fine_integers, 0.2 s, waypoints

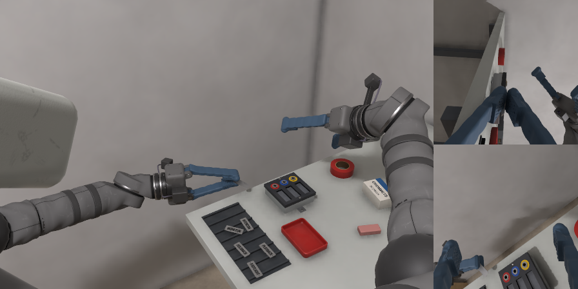R 811 0 154, 38 72 -58, 57 -68 -47, 124. L 724 155 32, 62 -78 -3, -7 -9 99, 0. Camera -6 -247 718, 70 43 -58, 49 -87 -5
81063,34,15432,-22472,-5406,-7873,12373,72437,15533,3191,15706,4529,6040,0

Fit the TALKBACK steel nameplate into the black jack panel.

81019,107,15405,-22484,-5400,-7860,12291,72389,15256,5140,16612,3860,8052,0
